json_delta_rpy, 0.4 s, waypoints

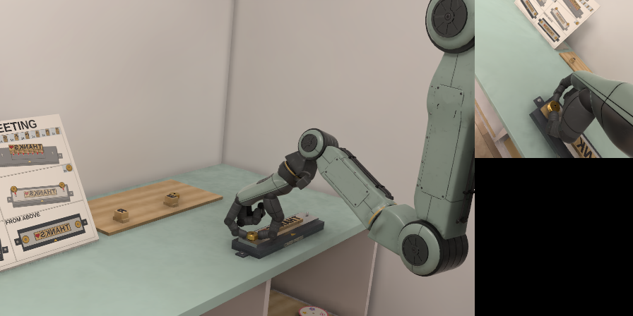R 496 -9 29, -1 1 -100, 90 43 0, 8, tips 20 36 128, 28 75 130, 8 52 79, -13 50 71. Base. Camera -331 1103 585, 60 -75 -26, -76 -64 8

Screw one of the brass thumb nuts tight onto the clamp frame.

{"arm": {"position": {"x": -1.0, "y": 0.1, "z": 0.8}, "rotation": {"roll": -0.1, "pitch": -0.8, "yaw": -24.7}, "grip": 0.00, "thumb": {"thumb_x": 6.0, "thumb_y": 16.2, "thumb_z": -6.9}, "index": {"index_x": -1.2, "index_y": -17.4, "index_z": -8.7}, "middle": {"middle_x": 0.0, "middle_y": 1.1, "middle_z": -2.0}, "ring": {"ring_x": -1.0, "ring_y": 1.7, "ring_z": -3.8}}}
